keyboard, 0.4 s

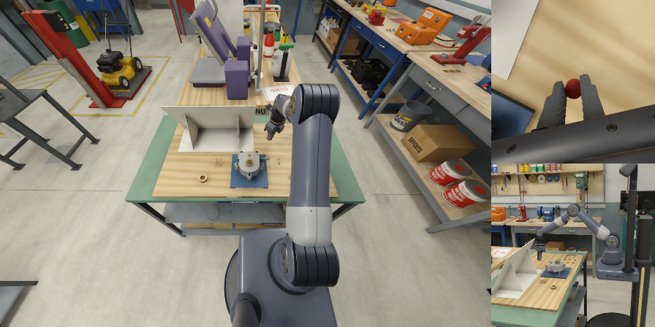R 135 641 639, -12 99 10, 69 1 72, 20. Base. Head 0 54. Camera 714, 0 81 58, 100 0 0

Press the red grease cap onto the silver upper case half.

> a47 r36 s60 k1 e19 x20
